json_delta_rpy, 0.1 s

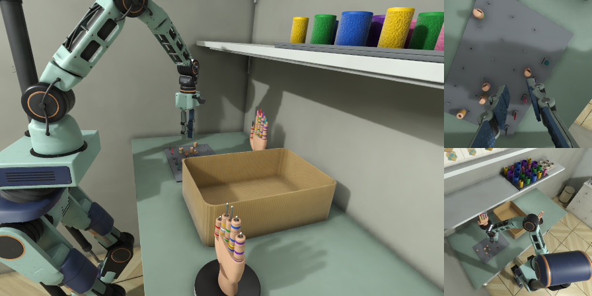R 431 258 145, -1 -1 -100, -60 -80 1, 32. Base. Camera 377 -792 531, 18 90 -39, 98 -17 6

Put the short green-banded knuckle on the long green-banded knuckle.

{"arm": {"position": {"x": -4.5, "y": 23.8, "z": -11.3}, "rotation": {"roll": 0.0, "pitch": -0.1, "yaw": 1.3}}}
